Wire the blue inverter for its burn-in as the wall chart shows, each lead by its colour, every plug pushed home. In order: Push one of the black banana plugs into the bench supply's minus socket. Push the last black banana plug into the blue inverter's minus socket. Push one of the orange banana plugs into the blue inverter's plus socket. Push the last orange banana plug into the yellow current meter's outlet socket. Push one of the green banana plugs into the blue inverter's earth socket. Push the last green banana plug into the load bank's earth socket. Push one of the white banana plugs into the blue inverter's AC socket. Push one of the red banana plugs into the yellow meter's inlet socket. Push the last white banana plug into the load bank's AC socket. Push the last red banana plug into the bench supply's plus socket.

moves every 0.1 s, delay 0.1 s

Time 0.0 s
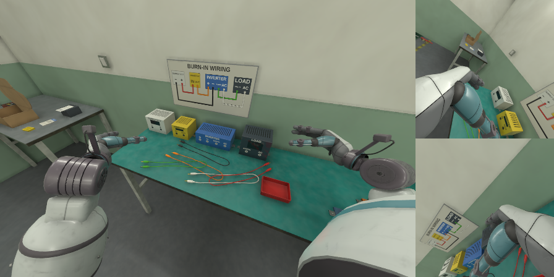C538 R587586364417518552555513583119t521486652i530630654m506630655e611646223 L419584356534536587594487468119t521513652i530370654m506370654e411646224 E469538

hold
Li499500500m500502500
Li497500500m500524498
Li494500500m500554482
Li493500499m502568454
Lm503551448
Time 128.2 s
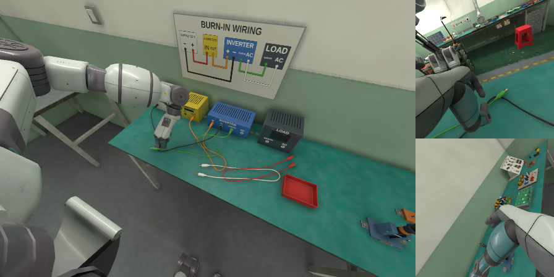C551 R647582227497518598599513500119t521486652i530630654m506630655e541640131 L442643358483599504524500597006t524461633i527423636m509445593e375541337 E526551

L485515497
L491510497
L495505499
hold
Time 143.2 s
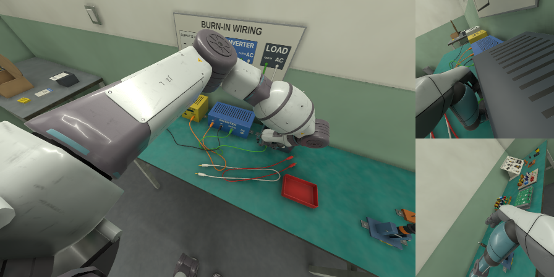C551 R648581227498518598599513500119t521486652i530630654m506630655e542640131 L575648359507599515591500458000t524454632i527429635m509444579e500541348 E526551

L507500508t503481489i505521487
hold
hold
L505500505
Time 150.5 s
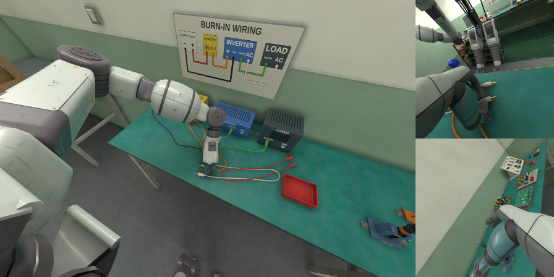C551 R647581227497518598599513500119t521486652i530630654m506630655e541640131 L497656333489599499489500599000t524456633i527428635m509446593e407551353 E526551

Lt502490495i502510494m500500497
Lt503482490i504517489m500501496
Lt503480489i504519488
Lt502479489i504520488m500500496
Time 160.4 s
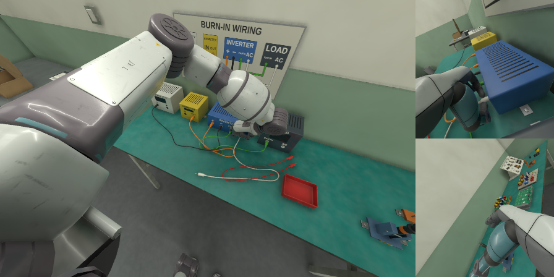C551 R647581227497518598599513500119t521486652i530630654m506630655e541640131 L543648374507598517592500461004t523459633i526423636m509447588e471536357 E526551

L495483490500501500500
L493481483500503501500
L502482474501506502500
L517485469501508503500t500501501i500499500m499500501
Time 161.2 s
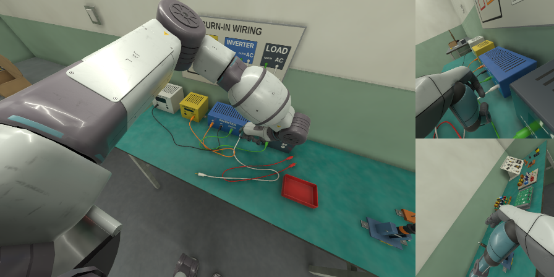C551 R647582227498518598599513500119t521486652i530630654m506630655e542640131 L554637358504598519585507448006t524460634i526423636m508446593e482529354 E526551

L552501479502511503500
L551502479503511503500
L550508479503512503500e538527480
L548515478503511503500e527546484
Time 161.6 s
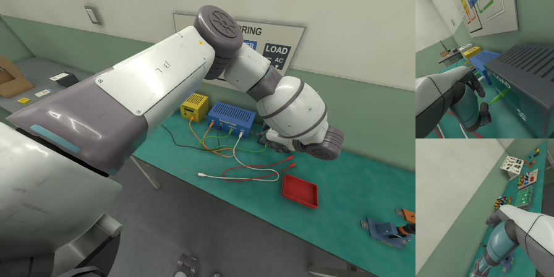C551 R647582227498518598599513500119t521486652i530630654m506630655e541641131 L576638350501598521575513436006t524460633i526423636m508446593e503531345 E526551

L538521480503510502500e520554486
L529521484503508501500e514548487
L520520488502505500500e507541490
L514517491e504534492
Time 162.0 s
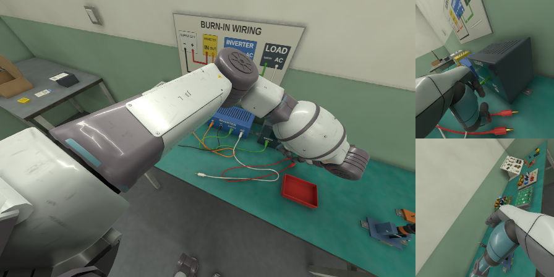C551 R647582227498518598599513500119t521486652i530630654m506630655e541640131 L592645342500597524565519426006t524460633i526423636m508446593e513550338 E526551

L508510495501501499500e500524495
L503505498e497516498
L501502500
hold
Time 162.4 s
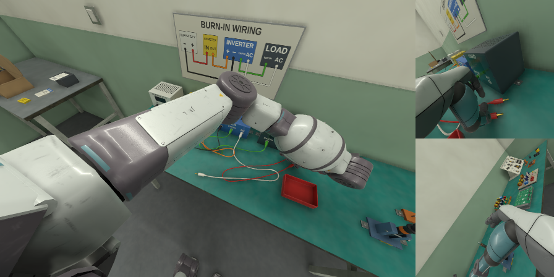C551 R647582227497518598599513500119t521486652i530630654m506630655e541640131 L597649339500597525563519425006t524460633i526423636m508446593e514561336 E526551

hold
hold
hold
hold
L503502503500499499500e501506498
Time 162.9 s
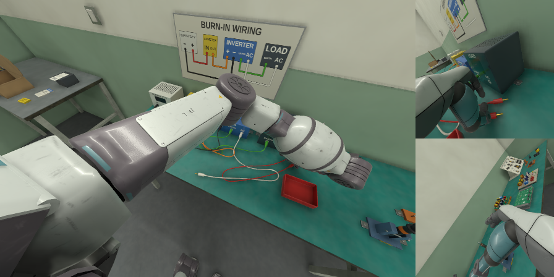C551 R647582227497518598599513500119t521486652i530630654m506630655e541641131 L597650339501597525563519425006t524460633i526423636m508446593e514562336 E526551

L508505507500498499500e501513496
L511509509500497500500e504521492
L512512509501497500500e505524489
L510512507501498499500e503522490
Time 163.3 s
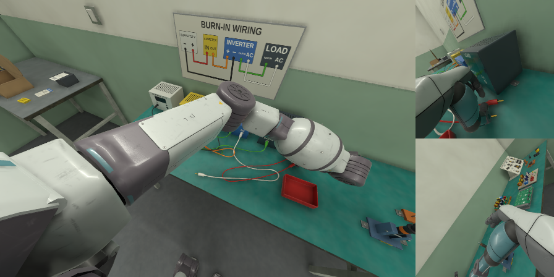C551 R647582227498518598599513500119t521486652i530630654m506630655e541640131 L600652342500597525566519427006t524460633i526423636m508446593e515566334 E526551

L506511504501499499500e501517493
L501509502e499514496
L500507500e497512497
Lt498502501e498508499
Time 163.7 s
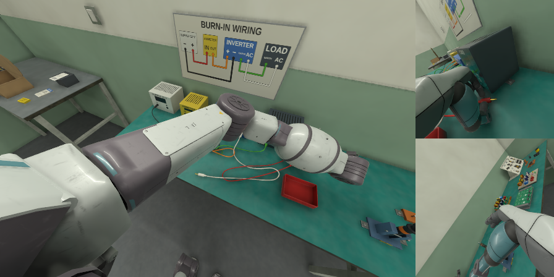C551 R647582227498518598599513500119t521486652i530630654m506630655e541641131 L602656344500597526567519428005t525459632i526423636m508446593e516574331 E526551

hold
Lt498503502
Lt497504503
hold
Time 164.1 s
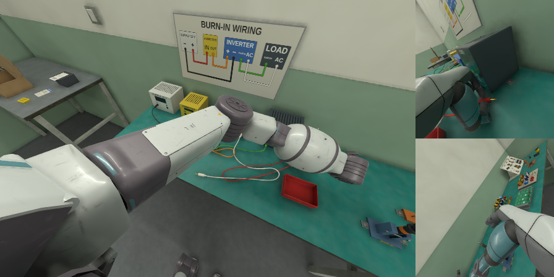C551 R647581227498518598599513500119t521486652i530630654m506630655e541640131 L603655344501597525567518428004t526459632i526423636m508446593e515575331 E526551

hold
L499505499t497504503e500506497
L499506499t497501502i500502500e499509496
Lt498496501i500505500e499508497
Lt499496500
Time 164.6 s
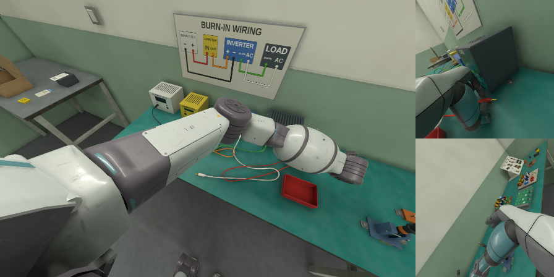C551 R648582227497518598599513500119t521486652i530630654m506630655e541641132 L603656344501597525568518428004t525459633i526423636m508446593e515577331 E526551

Lt499496500i501505500
Lt498502500i500501499
Lt499495497i502508495m500500498
Lt500487493i503516490m501501496
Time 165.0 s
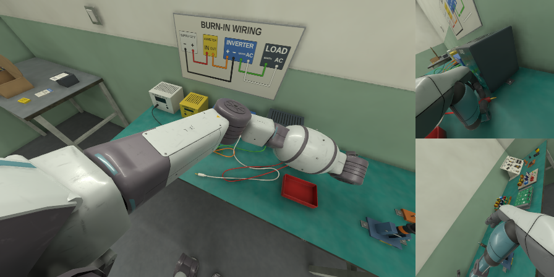C551 R647582227498518598599513500119t521486652i530630654m506630655e541641131 L603656344501597525568518428000t526455632i527427636m508446593e514578330 E526551

Lt501481490i504520487
L499505500m500500496
Lt501480489i505521487m500500496
Lm500500496
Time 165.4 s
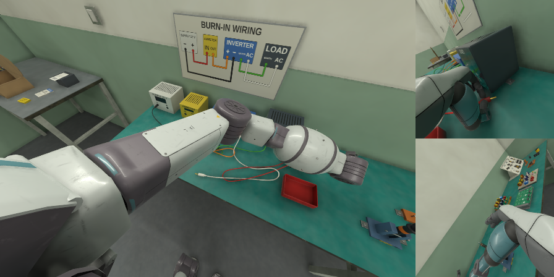C551 R648582227498518598599513500119t521486652i530630654m506630655e541641131 L603656344501597525567518428000t527455632i528427635m509446588e514578330 E526551

Lm500500496
Lm500500496
L499501500
L499496500m500500496
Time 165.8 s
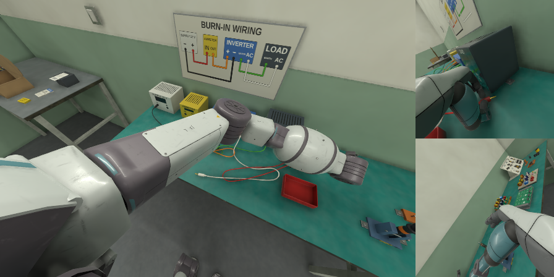C551 R648582227498518598599513500119t521486652i530630654m506630655e541641131 L603656344501597525567518428000t527455632i527427635m509446583e514578330 E526551

L497487501500500501500
L493477502500499500500t501481489i504520488m500499497
L485469505500498500500t500484492i503516491m500499497e489476517
L476468509499497499500t500488494i503512494e483465524
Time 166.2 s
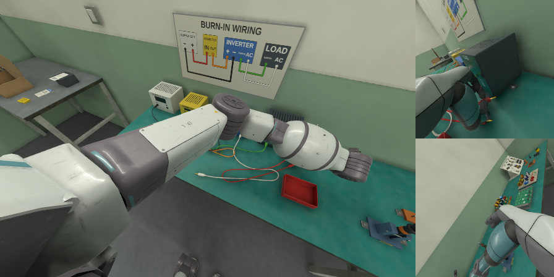C551 R647582227497518598599513500119t521486652i530630654m506630655e541640131 L601651344501597525568518429000t526455633i527428635m509446580e513575332 E526551

L464473514499496499500i503513493m500498498e474462528
L454481518498495499500t501485492i503515492m500499500e467460530
L448490520498495500500t502483490i502517490e466455528
L446495520498495500500t503481489i503518489e467451524
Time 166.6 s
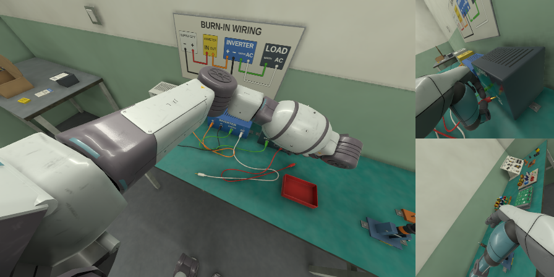C551 R647582227497518598599513500119t521486652i530630654m506630655e541640131 L585639350502597525572516433000t524455633i528428636m509444577e503560343 E526551

L446498519498495499500t503479488i502520487e467452520
L446499520497494499500e462466518
L445501520497494500500e457480517
L445501520498495500500t505479487e459476514
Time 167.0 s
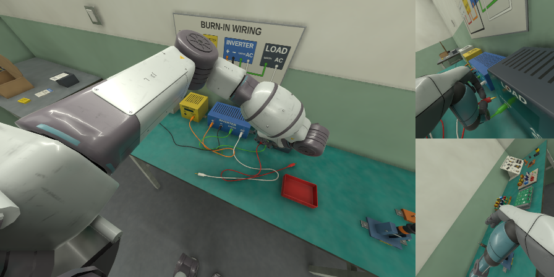C551 R647582227497518598599513500119t521486652i530630654m506630655e541641131 L562638358502597523577513438000t524455633i528428636m509444578e488542353 E526551

L446501520498495499500e458476512
L447499520499495499500
L446500519498495499500t505480488i503519488
L446500519499496499500t504484491i502515491m500500499
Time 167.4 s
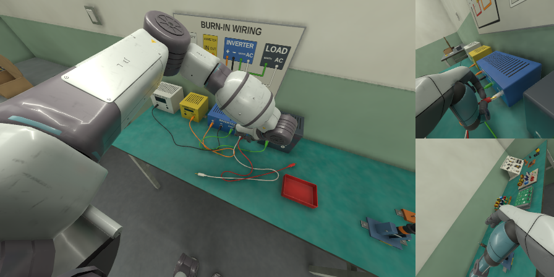C551 R647582227497518598599513500119t521486652i530630654m506630655e541641131 L540639366502598521581511443000t524455633i528428636m509444578e469534358 E526551

L446500520499495499500t503488493i501511493m500499498
L447501519499495499500t503490495i501509495m500500499
L448500519499495499500
L447500519499496499500t503490494m500501501e444500498
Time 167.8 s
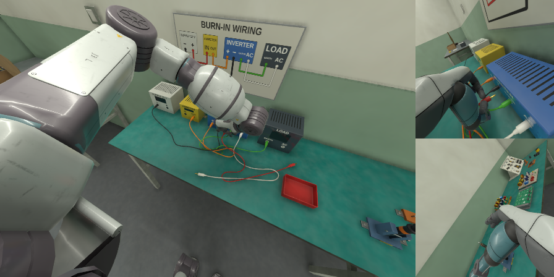C551 R647582227497518598599513500119t521486652i530630654m506630655e541641131 L518639373503598520585508448000t525456634i527428636m509444577e446532360 E526551

L447499519499495499500
L446500519499495499500
L447500519499495499500
L447500519499495499500
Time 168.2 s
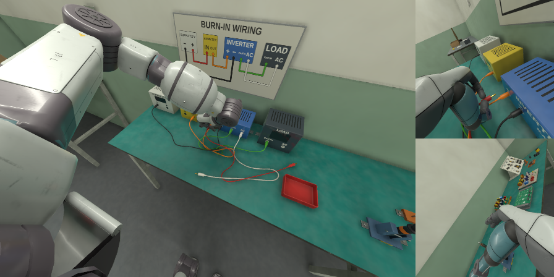C551 R647581227497518598599513500119t521486652i530630654m506630655e542640131 L495638381504598519589505454000t527456633i527428636m509444577e423532358 E526551

L448500519500496499500e451496486
L447501519500496499500e453496484
L448504519500496499500e449506481
L450506519500495498500e450516479
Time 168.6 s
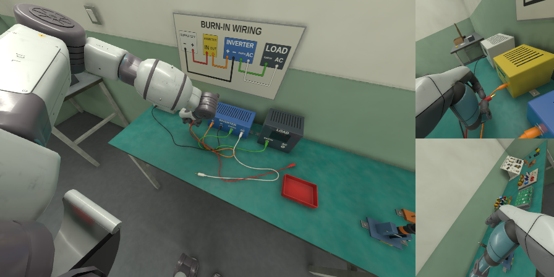C551 R647581227497518598599513500119t521486652i530630654m506630655e541640131 L473639389505598518591503459000t527456633i527428636m509444577e402531352 E526551

L455510516500496499500t500489494i502510494m500500501
L463511513500497499500i502509495
L474510510i502510494
L481509507500499500500t500490495i502509495
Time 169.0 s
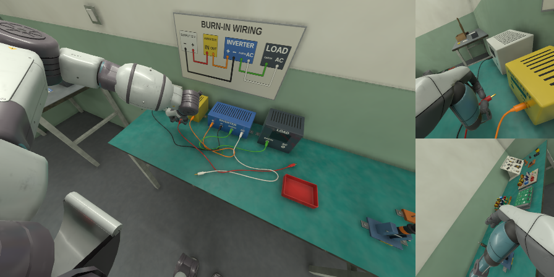C551 R647581227498518598599513500119t521486652i530630654m506630655e542640131 L456643395506598518593501464000t527456633i527428636m509444578e386536344 E526551

L489507504
L494504502e495505497
Le497505498
hold
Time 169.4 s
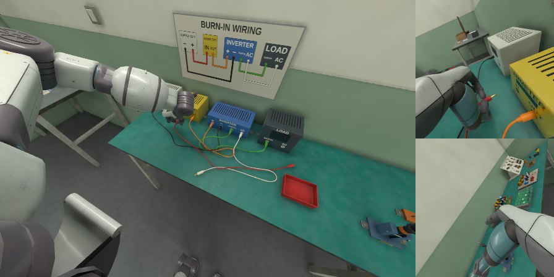C551 R647582227497518598599513500119t521486652i530630654m506630655e541641131 L451645397506598518594501465000t527456633i527428636m509444578e382538342 E526551

hold
hold
hold
L502501505499502500500
L505503509499504500500
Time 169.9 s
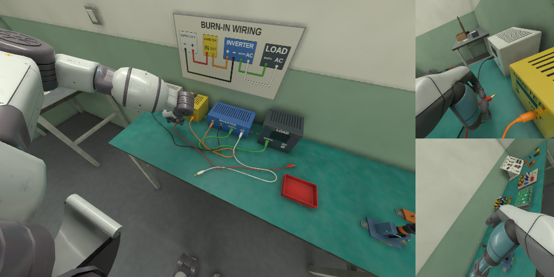C551 R648582227498518598599513500119t521486652i530630654m506630655e541641131 L451645397506598518593501464000t527456633i527428636m509444578e381539342 E526551

L508504515498505501500
L510504518497506501500
L510503519498505501500
L509502517499504501500t500489494i501510494
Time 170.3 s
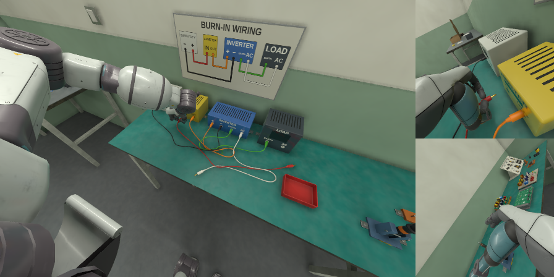C551 R647582227498518598599513500119t521486652i530630654m506630655e541641131 L454647403506599514591501457000t527456633i527428636m509444578e385539344 E526551

L507501513t500490495i501509495
L505500509500501500500
L504500506
L502500506
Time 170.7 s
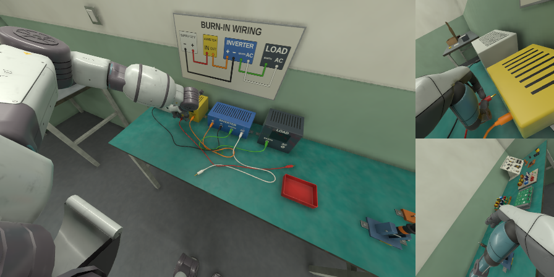C551 R648582227498518598599513500119t521486652i530630654m506630655e541641131 L457648408505599513589501455000t527456633i527428636m509444578e389539346 E526551

L502500505
L502500504
L502500504
L501500503e504497502
